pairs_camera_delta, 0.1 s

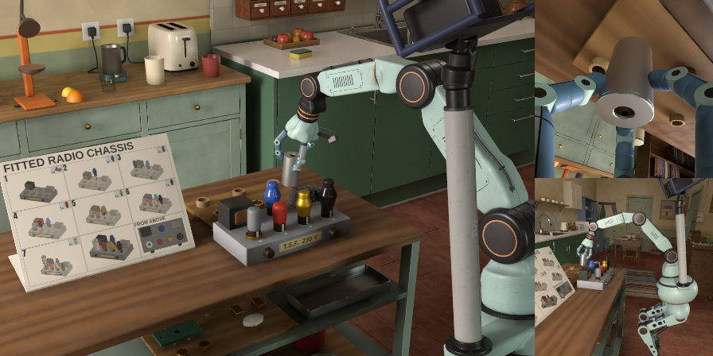R 71 -51 1974, -24 77 59, -72 27 -64, 42, tips 0 -27 146, 28 17 146, -24 15 145. Base. Camera 854, 0 -92 -39

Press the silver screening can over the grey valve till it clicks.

position x=-5 y=-30 z=-28 rotation rx=+1.1 ry=-2.6 rz=+0.1 grip=-15 thumb thumb_x=+0 thumb_y=+31 thumb_z=-17 index index_x=-38 index_y=-23 index_z=-25 middle middle_x=+34 middle_y=-21 middle_z=-22
